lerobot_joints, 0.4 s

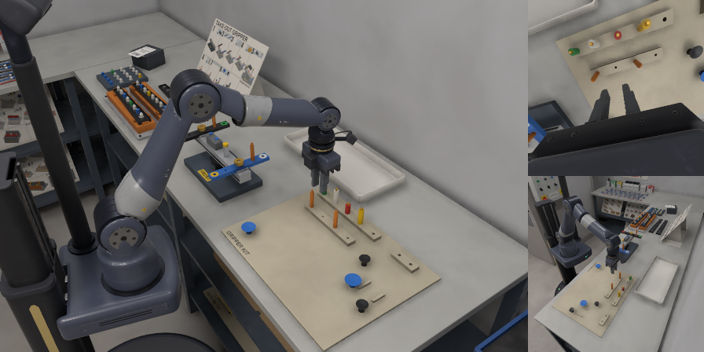R joints -4 42 64 0 75 -11, 595 36 141, 0 1 -100, 25 -97 -1, 26. Torso joints 486. Camera 144 -961 972, 23 77 -59, 95 -30 -3
{"j1.pos": -3.6, "j2.pos": 41.8, "j3.pos": 63.6, "j4.pos": 0.5, "j5.pos": 74.9, "j6.pos": -11.0, "grip.pos": 23, "t1.pos": 486.0}

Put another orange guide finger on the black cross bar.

{"j1.pos": 1.8, "j2.pos": 48.2, "j3.pos": 58.7, "j4.pos": 0.2, "j5.pos": 73.1, "j6.pos": -16.4, "grip.pos": 23, "t1.pos": 486.0}
